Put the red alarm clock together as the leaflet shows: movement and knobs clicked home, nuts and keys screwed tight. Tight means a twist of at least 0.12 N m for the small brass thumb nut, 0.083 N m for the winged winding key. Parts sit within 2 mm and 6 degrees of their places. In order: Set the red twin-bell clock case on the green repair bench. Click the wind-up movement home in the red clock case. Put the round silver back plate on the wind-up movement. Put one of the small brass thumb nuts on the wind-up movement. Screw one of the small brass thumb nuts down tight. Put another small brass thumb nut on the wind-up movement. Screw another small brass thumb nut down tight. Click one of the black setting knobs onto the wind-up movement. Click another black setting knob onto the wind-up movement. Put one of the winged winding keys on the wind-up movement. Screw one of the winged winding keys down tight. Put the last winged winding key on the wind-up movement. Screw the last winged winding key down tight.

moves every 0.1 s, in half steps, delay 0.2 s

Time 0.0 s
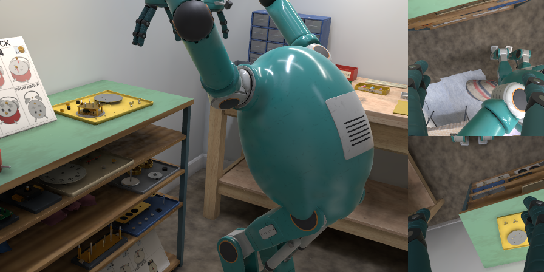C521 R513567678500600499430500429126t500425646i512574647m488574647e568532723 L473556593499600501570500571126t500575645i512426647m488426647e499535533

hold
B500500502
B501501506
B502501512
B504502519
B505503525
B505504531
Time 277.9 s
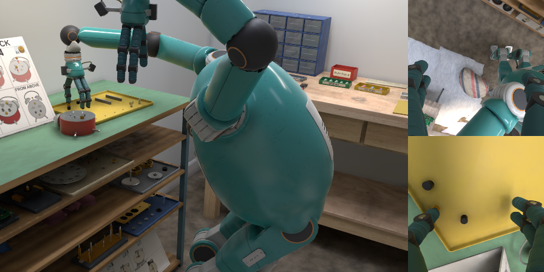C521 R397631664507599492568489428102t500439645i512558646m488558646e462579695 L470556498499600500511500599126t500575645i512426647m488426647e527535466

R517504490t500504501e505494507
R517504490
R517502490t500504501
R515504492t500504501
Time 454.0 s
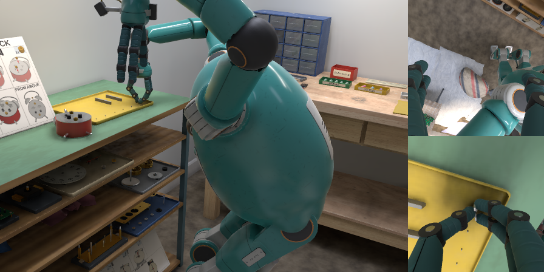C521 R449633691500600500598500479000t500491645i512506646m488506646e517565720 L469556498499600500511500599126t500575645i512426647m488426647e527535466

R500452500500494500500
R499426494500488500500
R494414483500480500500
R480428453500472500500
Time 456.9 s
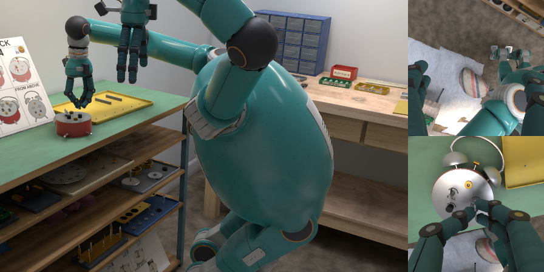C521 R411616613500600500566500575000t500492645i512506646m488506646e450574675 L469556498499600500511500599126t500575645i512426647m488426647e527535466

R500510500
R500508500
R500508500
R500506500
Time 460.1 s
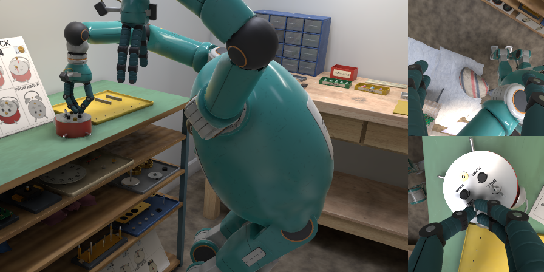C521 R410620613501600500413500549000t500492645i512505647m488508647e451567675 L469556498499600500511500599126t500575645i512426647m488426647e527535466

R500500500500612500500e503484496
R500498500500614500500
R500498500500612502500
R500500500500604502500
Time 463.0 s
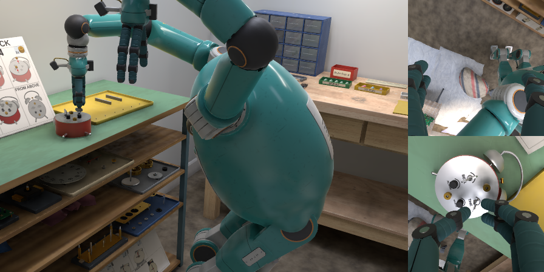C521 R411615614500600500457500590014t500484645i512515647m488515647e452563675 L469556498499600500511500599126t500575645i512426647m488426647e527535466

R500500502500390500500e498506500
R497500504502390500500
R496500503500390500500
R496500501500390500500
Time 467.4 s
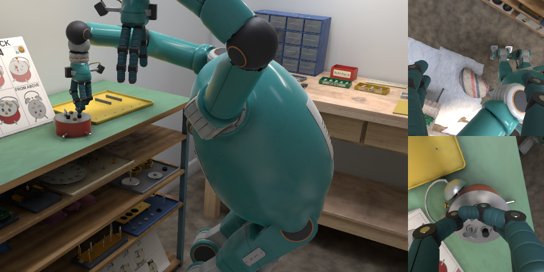C521 R411619614500600500566500425000t500491643i512489626m488506643e450574676 L469556498499600500511500599126t500575645i512426647m488426647e527535466

Rt500514494m500489494
Rt500513494m500489494
Rt500513494m500489494
Rt500513493
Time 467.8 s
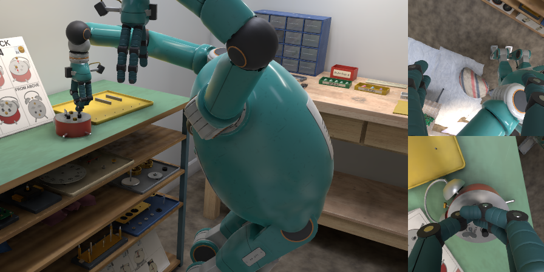C521 R411619614500600500566500425000t500495642i512490627m488503641e450574676 L469556498499600500511500599126t500575645i512426647m488426647e527535466

Rt500512494
hold
Rt500514493
hold
R500500500500502500500
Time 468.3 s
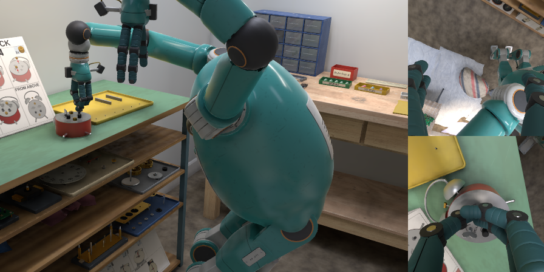C521 R411619614500600500566500425000t500496642i512489627m488503642e450574676 L469556498499600500511500599126t500575645i512426647m488426647e527535466

R500504500500510500500
R500508500500526500500m500488493
R502510498500560500500
R503508496500592500500e502494502
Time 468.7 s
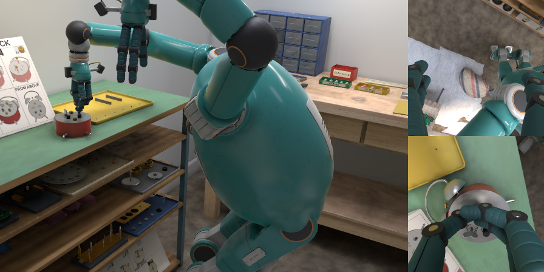C521 R411619614500600500562500422000t500496642i512489627m488504642e451574676 L470556498499600500511500599126t500575645i512426647m488426647e527535466

R503508496500606500500e500492498
R501508496500608500500e499494496
R501508494500608500500e499496496
R499508494500610500500e499496496
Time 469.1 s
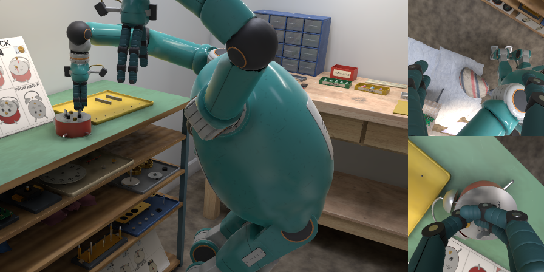C521 R412619613499600500501500400000t500497642i512489627m488504642e451572676 L470556498499600500511500599126t500575645i512426647m488426647e527535466

R499508496500610500500e499496496
R497508496498610500500e501494496
R497508496498608500500
R496508497498610500500
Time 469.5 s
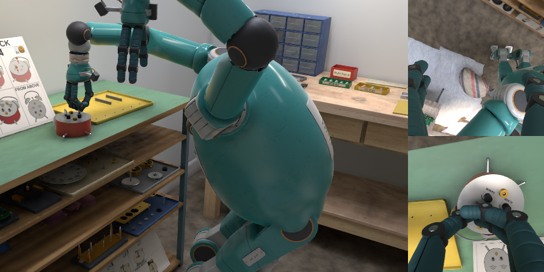C521 R411619612499600501422500437000t500497642i512489627m488504641e451570675 L470556498499600500511500599126t500575645i512426647m488426647e527535466

R494508497498610500500
R494508497500610500500e501492496
R494508499500610500500e501490496
R496508501498610500500e499494496
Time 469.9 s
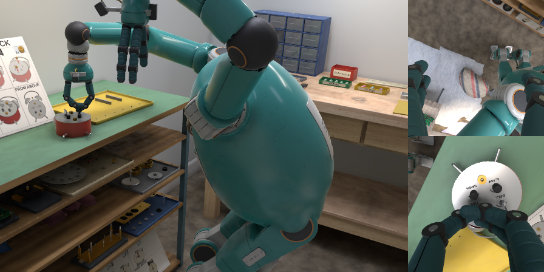C521 R410619612499600501401499513000t500497642i512489627m488504641e450569674 L470556498499600500511500599126t500575645i512426647m488426647e527535466

R496508501498610500500e502498502
R496508501498608500500e500494498
R496508503498608500500e500492498
R497508504500610500500e502492500
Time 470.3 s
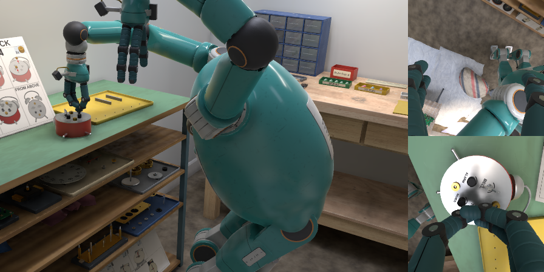C521 R409619612500600500440500580000t500497642i512489627m488504641e451567674 L470556498499600500511500599126t500575645i512426647m488426647e527535466

R497504504500610500500e502492500
R499502504500602502500
R500502502500564502500
R500502500500524500500
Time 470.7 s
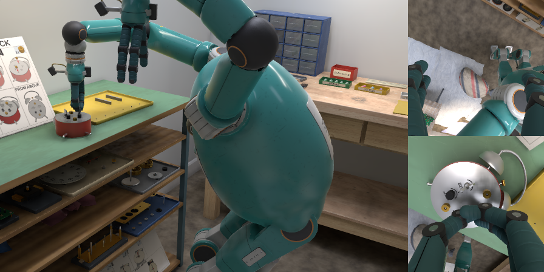C521 R409619613500600501506499600000t500497642i512489627m488504642e451565674 L470556498499600500511500599126t500575645i512426647m488426647e527535466

hold
hold
Rt500488503m500509503
Rt500493500m500511504
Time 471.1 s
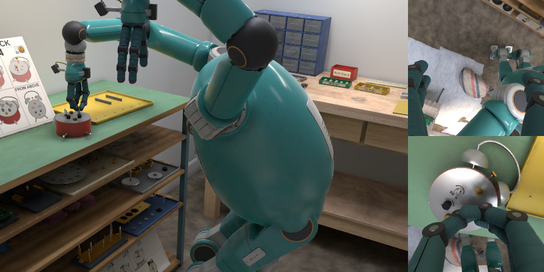C521 R409619614500600501525499597000t500497642i512489627m488504642e451565674 L469556498499600500511500599126t500575645i512426647m488426647e527535466

Rt500493500
R500500500t500493500m500512504
Rt500497499m500505502
Rt500500499m500501501
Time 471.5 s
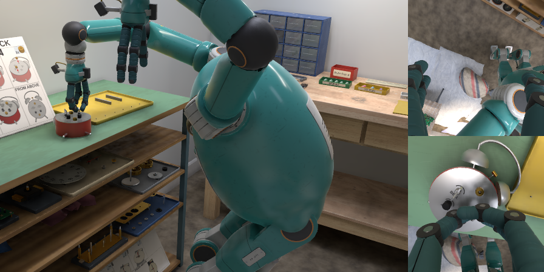C521 R409620613500600501525499597000t500489642i512486625m488515646e451565674 L469556498499600500511500599126t500575645i512426647m488426647e527535466

Rm500497500
hold
Rt500501500
hold
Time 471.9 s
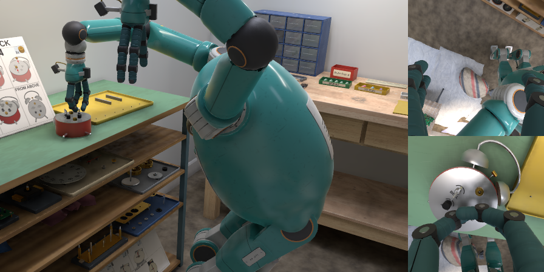C521 R409620613500600501525499597000t500488642i512486624m488515646e451565674 L469556498499600500511500599126t500575645i512426647m488426647e527535466

hold
R500488500t500501500
R500476500498494500500
R500480498498454500500
R500490498500412500500e500502500
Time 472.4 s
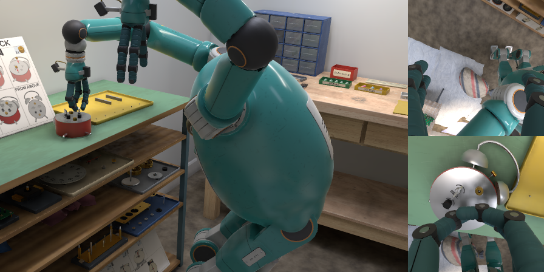C521 R409617613500600500523500597000t500488643i512486624m488515646e452564674 L469556498499600500511500599126t500575645i512426647m488426647e527535466

R501498496500392500500t500501500e498502498
R501498494500388500500
R503500494500388500500t500500501
R504502497500388500500
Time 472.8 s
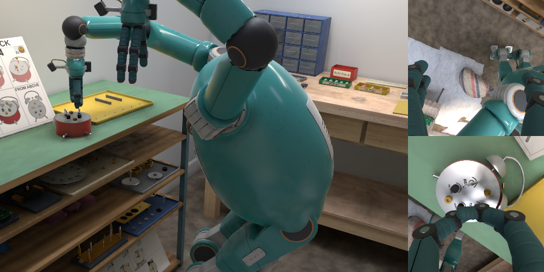C521 R409616612500600500443500582000t500487643i512486624m488515646e451565674 L470556498499600500511500599126t500575645i512426647m488426647e527535466

R504502499500388500500
R504500499502388500500t500500501e500508502
R506500499502388500500
R506500499500388500500t500499500
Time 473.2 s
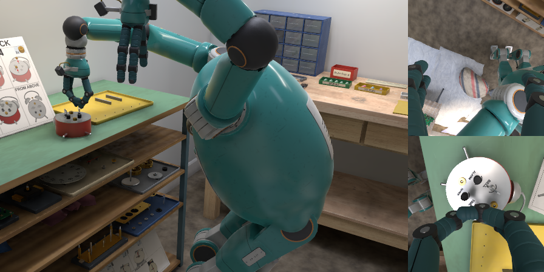C521 R410616612500600500403500523000t500486644i512486625m488515646e451568674 L469556498499600500511500599126t500575645i512426647m488426647e527535466

R506502501500388500500t500499500e501508506
R504500503500388500500
R503500504500388500500
R503502504502388500500e501506504
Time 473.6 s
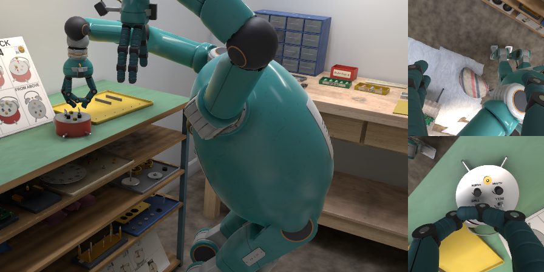C521 R411616612500600499417500444000t500484645i512486625m488515646e450569675 L469556498499600500511500599126t500575645i512426647m488426647e527535466

R503500504502388500500
R501498504500388500500
R501500506500388500500
R499502506502388500500e500504502
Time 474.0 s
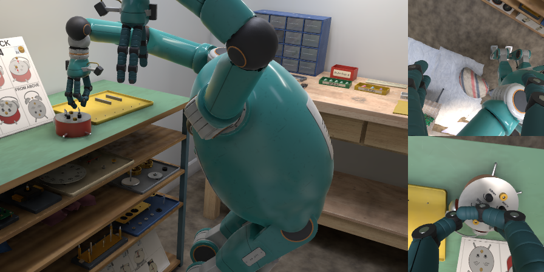C521 R412616613500600499496499400000t500484645i512486625m488515646e450571675 L470556498499600500511500599126t500575645i512426647m488426647e527535466

R497500506502388500500
R497498506500388500500
R497500504500388500500
R496502503500386500500e498504498
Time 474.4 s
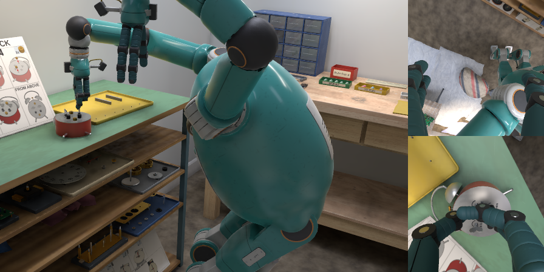C521 R411616614500600499563500423000t500484645i512486625m488515646e450573676 L469556498499600500511500599126t500575645i512426647m488426647e527535466

R494500501502388500500
R494500501502388502500e500498500
R496502499500386500500e500486498
R494498499500388500500
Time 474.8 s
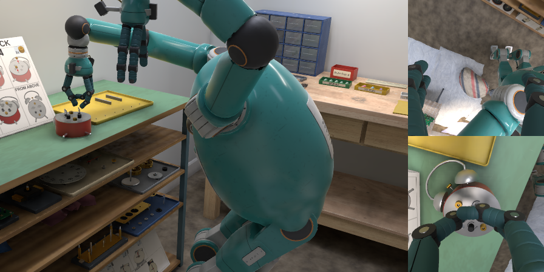C521 R410616615500600500600500495000t500484645i512486625m488515646e450574676 L469556498499600500511500599126t500575645i512426647m488426647e527535465

R494496497500388500500e499496496
R496504497502396500500
R498510498500434500500
R500518500500476500500
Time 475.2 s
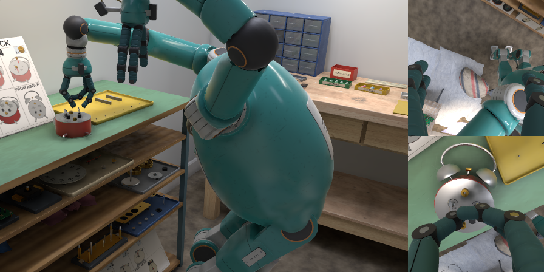C521 R409616614500600500572500570000t500484645i512486625m488515646e450573675 L469556498499600500511500599126t500575645i512426647m488426647e527535466

R500518500
R500510500
R500504500
R500502500
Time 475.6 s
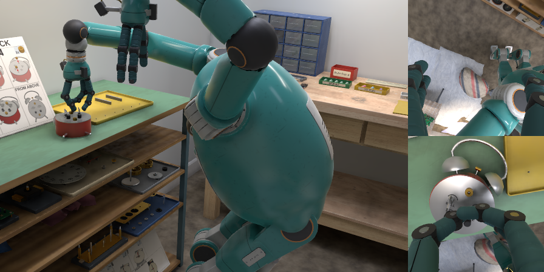C521 R409619614500600500564500577000t500484645i512486625m488515646e450575675 L469556498499600500511500599126t500575645i512426647m488426647e527535466

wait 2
Rt500515494m500488495
Rt500516493
Rt500516493m500489495
Rt500514493m500489494
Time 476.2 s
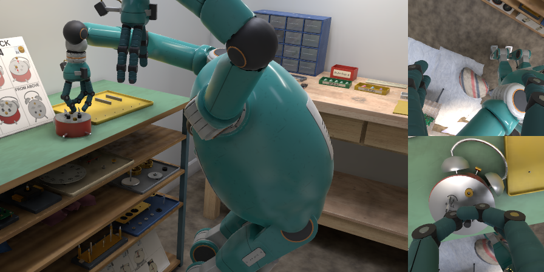C521 R409619614500600500564500577000t500490643i512487625m488507643e450575675 L469556498499600500511500599126t500575645i512426647m488426647e527535466

Rt500513494m500489494
Rt500513494
Rt500513494
hold
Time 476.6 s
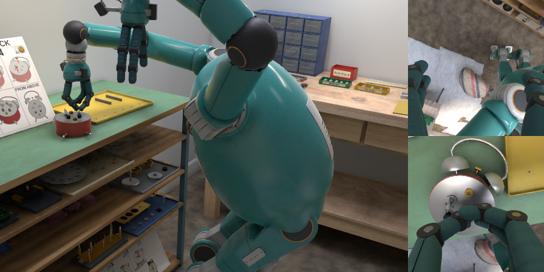C521 R409619614500600500564500577000t500495642i512489626m488503641e450575675 L469556498499600500511500599126t500575645i512426647m488426647e527535466

Rt500514493
hold
hold
hold
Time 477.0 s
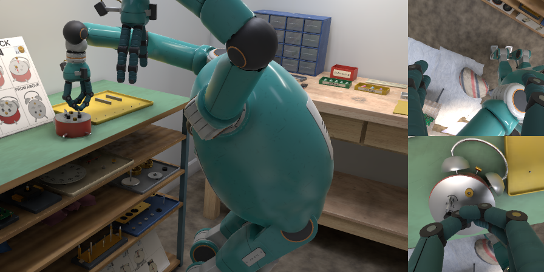C521 R409619614500600500564500577000t500497642i512489627m488504642e450575675 L469556498499600500511500599126t500575645i512426647m488426647e527535466

R500504500500512500500m500490494
R500508500500528500500
R502508502500560500500m500489494
R504508503500592500500e505494509
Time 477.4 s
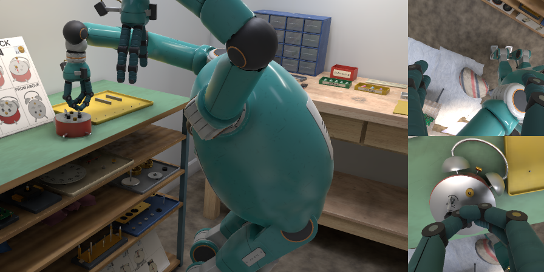C521 R409619614500600500571500570000t500497642i512489627m488505642e450575675 L470556498499600500511500599126t500575645i512426647m488426647e527535466

R504508503500608500500e503492504
R506508503500612500500e505496509
R506508501498612500500e503498506
R506508499498612498500e502494502
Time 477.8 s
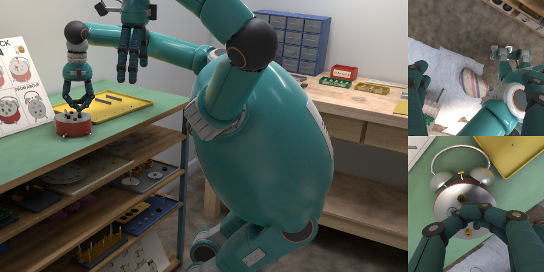C521 R410619615500600500599501514000t500497642i512489627m488505642e451573676 L470556498499600500511500599126t500575645i512426647m488426647e527535466

R506506497500610498500
R504506497500612498500
R505506495500612500500
R503506494498612500500
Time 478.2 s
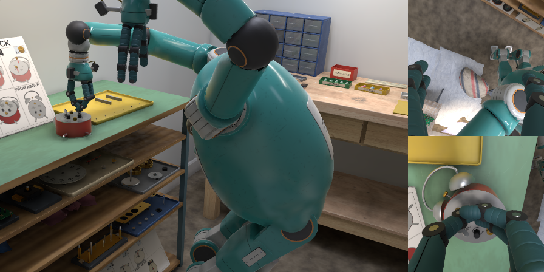C521 R411619615500600500578500437000t500497642i512489627m488505642e451572677 L470556498499600500511500599126t500575645i512426647m488426647e527535466

R503506492498610500500e498494498
R501506492498610498500e503486496
R499506492498612498500
R499506494500612498500
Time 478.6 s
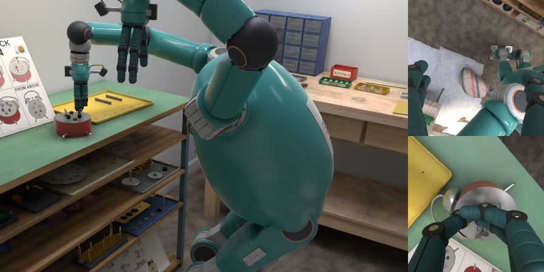C521 R412619614500600499497499400000t500497642i512489627m488505642e451570677 L470556498499600500511500599126t500575645i512426647m488426647e527535466

R497506494500612500500
R497506494498612500500
R495506495498612500500e501490496
R495506495498612500500
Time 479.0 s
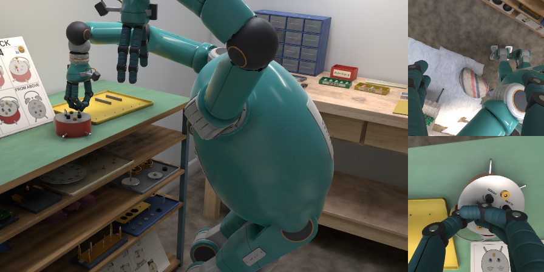C521 R412619612500600500432500427000t500497642i512489627m488505642e451569675 L470556498499600500511500599126t500575645i512426647m488426647e527535466

R494506497500610500500
R492506497498610498500e501492496
R492506499498612500500e501490496
R494506501498612500500e502488498
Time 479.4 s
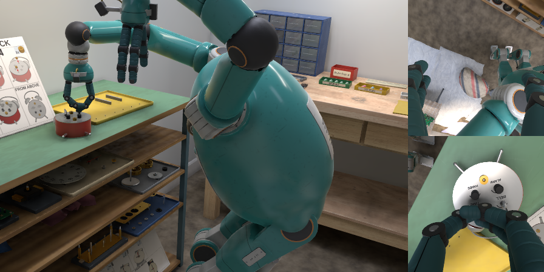C521 R411620612500600500400500500000t500497642i512489627m488505642e451566674 L470556498499600500511500599126t500575645i512426647m488426647e527535466

R494506503498612500500
R494506503500612500500
R496506503500612500500
R495506505498612500500
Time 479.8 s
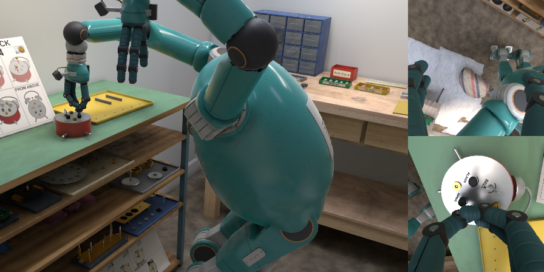C521 R409620612500600499432500573000t500497642i512489627m488505642e451564674 L470556498499600500511500599126t500575645i512426647m488426647e527535466

R497502506498612500500e506484503
R497498506500604500500
R499498504500566500500
hold
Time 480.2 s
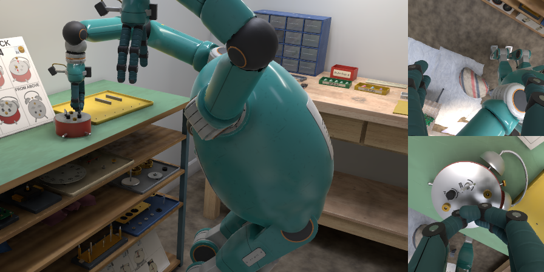C521 R409619613500600500516500599000t500497642i512489627m488505642e452561674 L469556498499600500511500599126t500575645i512426647m488426647e527535466

R500498500500504500500
R500498500
hold
hold
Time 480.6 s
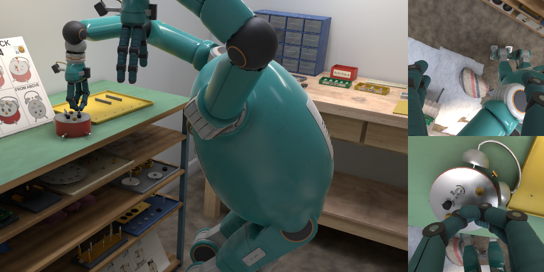C521 R409619613500600500527500596000t500497642i512489627m488505642e452561674 L469556498499600500511500599126t500575645i512426647m488426647e527535466

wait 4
Rt500487505m500509503
Rt500493500m500512504
R500498500t500493500
Rt500493500m500512504
Rt500497499m500503501
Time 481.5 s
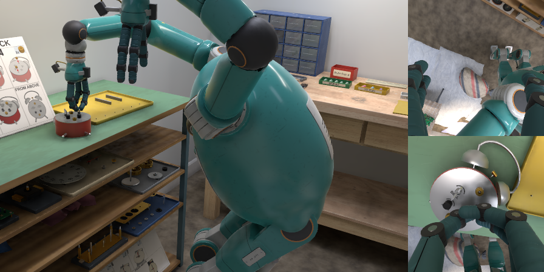C521 R409619613500600500527500596000t500491643i512486625m488514645e452561674 L470556498499600500511500599126t500575645i512426647m488426647e527535466

Rt500500499m500499501
Rt500501499
Rm500497500
Rt500500501
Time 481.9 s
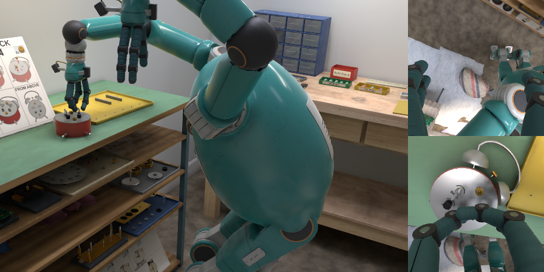C521 R409619613500600500527500596000t500488642i512486624m488516647e452561674 L469556498499600500511500599126t500575645i512426647m488426647e527535466

Rt500499501
Rt500500501
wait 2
Rt500500501
Rt500499501
R500502500
Rt500499500
hold
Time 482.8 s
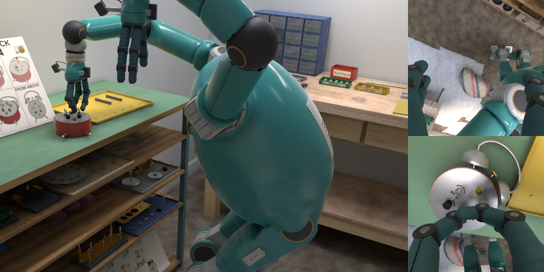C521 R409619613500600500527500596000t500485645i512486625m488515647e452561674 L469556498499600500511500599126t500575645i512426647m488426647e527535466

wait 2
R500488500
R500478500500492500500
R500480498500454500500
R500490498500412500500t500501500
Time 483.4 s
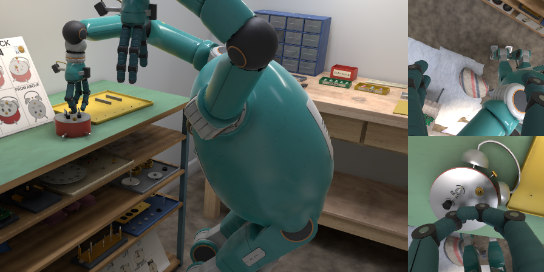C521 R409618613500600500526500597000t500484645i512486625m488515647e453560674 L469556498499600500511500599126t500575645i512426647m488426647e527535466

R501496496500392498500e496510497
R503500494502388500500
R503500494502388500500
R504500497500388500500e498510502
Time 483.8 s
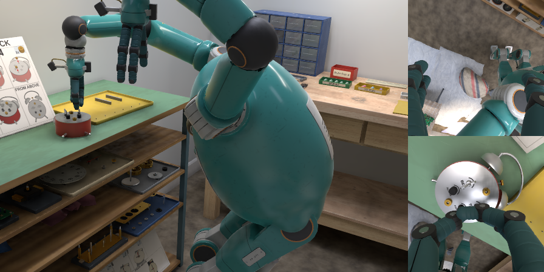C521 R409616613500600500464501593000t500484645i512486625m488515647e452562673 L469556498499600500511500599126t500575645i512426647m488426647e527535466

R504500499500388500500
R504500499500388500500
R504502499500388500500e498506500
R506500499500388500500
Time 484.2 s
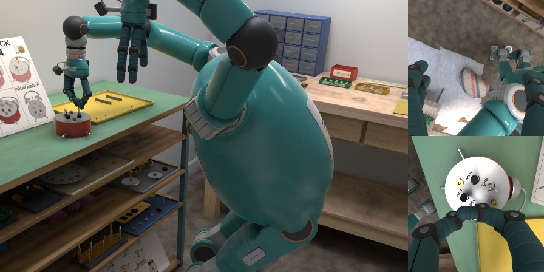C521 R410616612500600500407500536000t500484646i512486625m488515647e451565674 L469556498499600500511500599126t500575645i512426647m488426647e527535466

R506498501500388500500
R506500503500388500500
R503502504502388500500e499510504
R503500504502388500500
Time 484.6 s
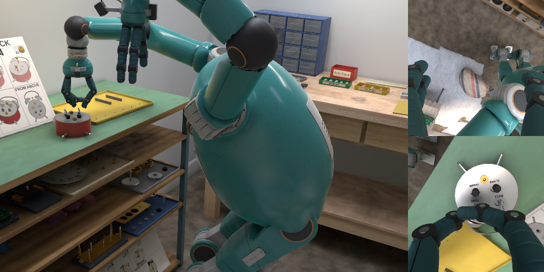C521 R411616612500600499411500454000t500484646i512486625m488515647e451567675 L470556498499600500511500599126t500575645i512426647m488426647e527535466

R503500504500388500500
R501500506500388500500e501506506
R499500506502388500500
R499500504502386500500
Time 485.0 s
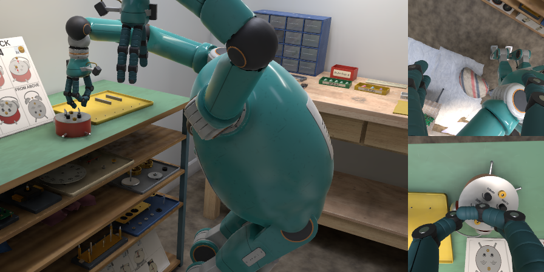C521 R412616613500600499474499404000t500484646i512486625m488515647e451569676 L470556498499600500511500599126t500575645i512426647m488426647e527535466

R499502504500388498500
R497500506500388500500e498508502
R495500505500388500500
R496500503500388500500
